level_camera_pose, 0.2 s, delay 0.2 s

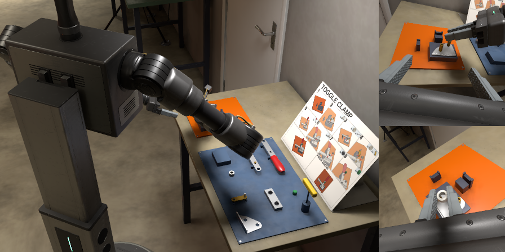R 48 1129 1553, 16 59 79, 98 0 -19, 20. L -88 1121 1560, 91 41 6, 6 0 -100, 110. Camera 2086, -1 62 79, 100 2 0
R512782638516559579598500481020 L478780640591541506506500400110

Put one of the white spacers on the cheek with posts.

R510785642511559580599500485010
